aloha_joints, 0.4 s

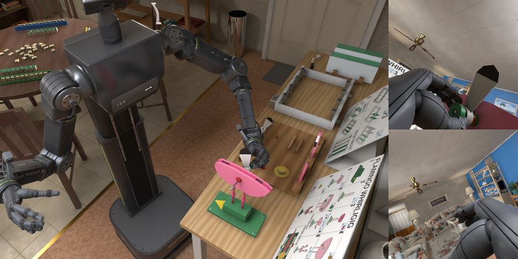R joints -15 15 66 131 -86 67 -155, 345 -409 385, 67 70 -24, 73 -58 35, 81, tips 13 -10 103, 18 89 104, 3 90 105, -11 90 102, -24 88 86. L joints 34 50 -70 85 46 45 73, 534 139 221, 22 -98 0, -83 -19 -53, 18, tips 13 -22 105, 20 -52 106, 5 -55 105, -8 -34 55, -18 -33 49. Torso joints 826. Base. Camera 868 -386 981, -54 47 -70, 69 73 -4
[0.599, 0.867, -1.216, 1.483, 0.801, 0.794, 1.279, 0.23, 0.013, -0.022, 0.105, 0.020, -0.052, 0.106, 0.005, -0.055, 0.105, -0.008, -0.034, 0.055, -0.018, -0.033, 0.049, -0.257, 0.254, 1.157, 2.291, -1.494, 1.161, -2.712, 1.00, 0.013, -0.010, 0.103, 0.018, 0.089, 0.104, 0.003, 0.090, 0.105, -0.011, 0.090, 0.102, -0.024, 0.088, 0.086, 0.826, 0.000, 0.000, 0.000]

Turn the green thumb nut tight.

[0.622, 0.822, -1.243, 1.385, 0.724, 0.951, 1.184, 0.03, 0.013, -0.034, 0.102, 0.019, -0.048, 0.104, 0.005, -0.049, 0.103, -0.008, -0.034, 0.052, -0.018, -0.033, 0.046, -0.258, 0.254, 1.157, 2.291, -1.493, 1.162, -2.712, 1.00, 0.013, -0.010, 0.103, 0.018, 0.089, 0.104, 0.003, 0.090, 0.105, -0.011, 0.090, 0.102, -0.024, 0.088, 0.086, 0.826, 0.000, 0.000, 0.000]
